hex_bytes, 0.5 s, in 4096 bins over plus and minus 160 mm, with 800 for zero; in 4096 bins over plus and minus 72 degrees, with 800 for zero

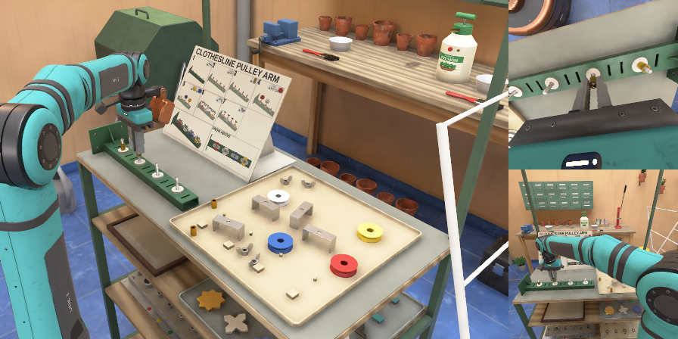R -308 594 1160, 0 100 0, -66 0 75, 13. Camera 667, 1 49 87, 100 -2 0

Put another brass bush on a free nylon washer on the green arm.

8007FF892800800800FFF
